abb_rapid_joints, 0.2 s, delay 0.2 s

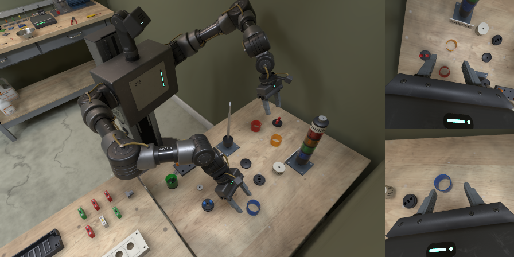R joints 96 20 -99 77 -59 -24 -42, 749 -149 68, 64 6 -76, 9 -100 -1, 66. L joints 126 30 -121 92 -61 13 -37, 647 250 183, 38 -7 -92, -18 -98 0, 62. Torso joints 554. Base. Camera 880 -498 862, -48 48 -73, 76 64 -8
T_ROB_R: MoveAbsJ [96.3,19.8,-99.0,76.7,-58.6,-23.7,-42.1], vmax, fine, tool0;
T_ROB_R: g_MoveTo 65.8;
T_ROB_L: MoveAbsJ [126.1,29.5,-121.4,92.0,-61.3,12.7,-37.0], vmax, fine, tool0;
T_ROB_L: g_MoveTo 62.2;
Set_torso [553.9];
Set_base [0.0,0.0,0.0];

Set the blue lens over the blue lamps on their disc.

T_ROB_R: MoveAbsJ [94.5,9.7,-99.8,64.8,-61.1,-33.3,-31.4], vmax, fine, tool0;
Set_base [0.1,0.0,0.0];
